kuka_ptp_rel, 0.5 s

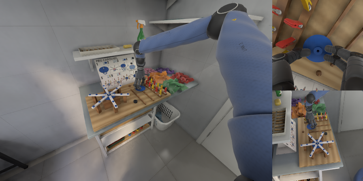R joints 120 26 -127 91 -67 26 11, 850 -180 44, 0 0 -100, -77 64 0, 38, tips 0 -31 159, 15 29 160, -15 29 160. Torso joints 482. Base. Head -10 35. Camera 144 -19 514, 80 -14 -58, -17 -99 0

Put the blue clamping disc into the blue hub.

PTP_REL {A1 -0.41, A2 0.01, A3 0.03, A4 0.04, A5 0.20, A6 -0.39, A7 0.13}
GRIP(36.8)
SET_thumb({thumb_x 0.0, thumb_y 3.5, thumb_z 0.0})
SET_index({index_x 0.0, index_y -2.6, index_z 0.1})
SET_middle({middle_x 0.0, middle_y -2.6, middle_z 0.0})
